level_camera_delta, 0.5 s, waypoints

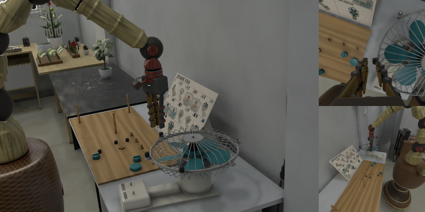R -47 524 1302, 1 100 1, 66 0 -75, 21. Base. Camera 1476, -3 33 94, 100 8 0

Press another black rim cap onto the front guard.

R412508662500526501503 B500500500
